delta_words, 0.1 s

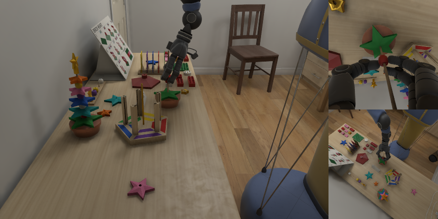R 5 397 957, -40 89 -23, 12 -20 -97, 12, tips 0 -19 158, 15 19 160, -15 12 159. Camera 1245, 0 49 87, 100 0 0

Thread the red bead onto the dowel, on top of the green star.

R down 26 tipaway 0 close 12t500503498i500496498m500501500
